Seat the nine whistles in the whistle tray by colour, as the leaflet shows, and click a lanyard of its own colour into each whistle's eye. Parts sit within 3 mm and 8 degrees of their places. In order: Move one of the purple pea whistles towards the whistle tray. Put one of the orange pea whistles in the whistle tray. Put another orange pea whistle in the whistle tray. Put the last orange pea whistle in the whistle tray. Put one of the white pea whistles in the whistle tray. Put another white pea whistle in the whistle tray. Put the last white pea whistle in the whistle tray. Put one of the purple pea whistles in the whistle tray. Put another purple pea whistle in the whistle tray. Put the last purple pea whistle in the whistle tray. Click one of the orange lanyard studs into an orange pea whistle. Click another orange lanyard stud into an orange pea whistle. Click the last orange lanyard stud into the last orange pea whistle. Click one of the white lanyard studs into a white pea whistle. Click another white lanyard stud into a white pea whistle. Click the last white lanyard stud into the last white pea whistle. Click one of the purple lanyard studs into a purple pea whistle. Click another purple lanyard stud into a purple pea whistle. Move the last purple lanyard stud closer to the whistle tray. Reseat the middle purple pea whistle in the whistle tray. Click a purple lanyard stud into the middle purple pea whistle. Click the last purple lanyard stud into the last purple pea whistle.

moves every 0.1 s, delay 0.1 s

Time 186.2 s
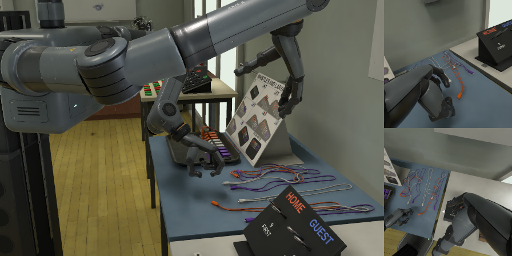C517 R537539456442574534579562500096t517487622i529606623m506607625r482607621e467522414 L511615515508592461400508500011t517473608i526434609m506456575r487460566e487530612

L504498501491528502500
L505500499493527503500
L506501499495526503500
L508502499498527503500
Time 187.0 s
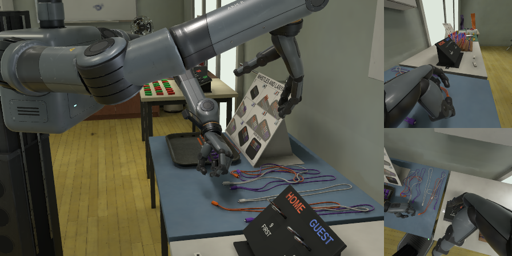C517 R536539456442574534579561500096t517487622i529606623m506607625r482607621e467522414 L513615515464585462434506575011t517473608i526434609m506456575r487460566e478537621

L510508493505534499500
L508509493505534498500
L507509493505534497500
L506508493505534496500
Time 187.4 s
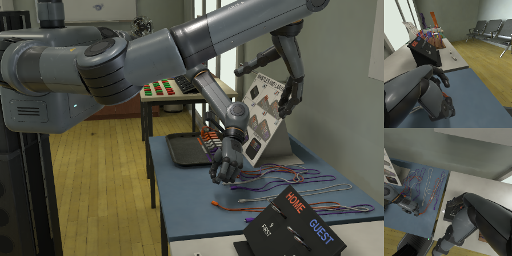C517 R537539456442574534579562500096t517487622i529606623m506607625r482607621e467522414 L516618513453587489480501598011t517473608i526434609m506456575r487460566e490542606

L504509493504534496500
L503509494503534497500
L502509495503533498500
L502507496503531498500
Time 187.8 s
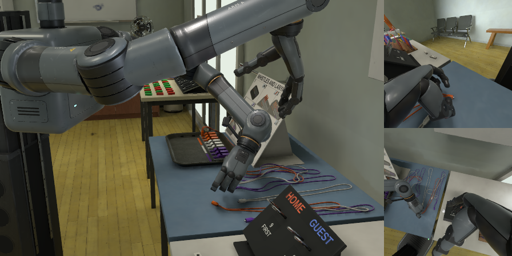C517 R537539456442574534579562500096t517487622i529606623m506607625r482607621e467522414 L519622511459590518530495595011t517473608i526434609m506456575r487460566e498544586

L501506497503527499500
L500504498502518500500
L500502499501509500500
hold
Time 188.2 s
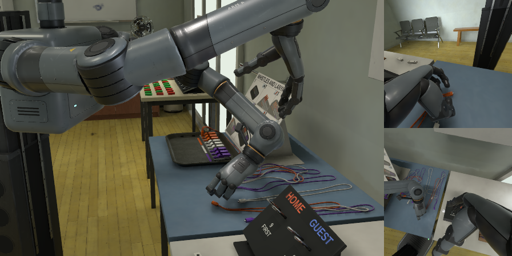C517 R537539456442574534579562500096t517487622i529606623m506607625r482607621e467522414 L519625510470589535564492576011t517473608i526434609m506456575r487460566e500546568

L499500501500501500500
hold
L500500500
hold
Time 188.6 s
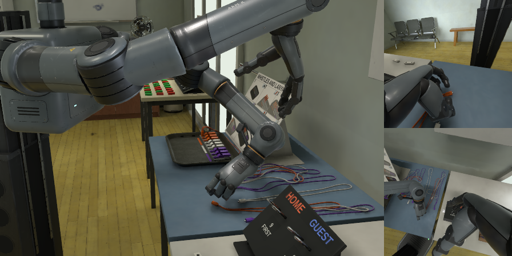C517 R537539456442574534579562500096t517487622i529606623m506607625r482607621e467522414 L519625510471589536567492574011t517473608i526434609m506456575r487460566e500547567

hold
hold
L498503499500499500500
L496506497500497500500
L494512494500495500500
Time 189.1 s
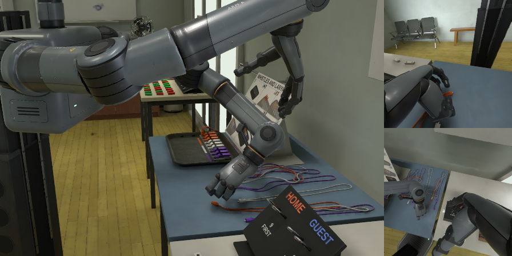C517 R537539456442574534579562500096t517487622i529606623m506607625r482607621e467522414 L520625510471589536567492574011t517473608i526434609m506456575r487460566e500547567

L494516493500493500500
L496517495500495500500
L498515498
L499511499
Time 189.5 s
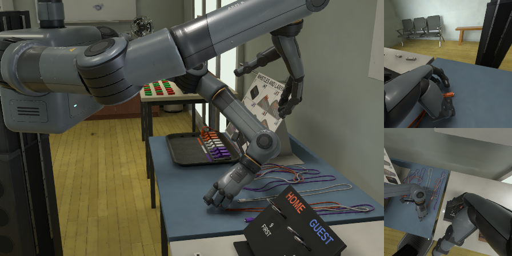C517 R537539456442574534579562500096t517487622i529606623m506607625r482607621e467522414 L517632507468589533560492579011t517473608i526434609m506456575r487460566e499551567

L500506500
L500503500
Lt500499500
hold
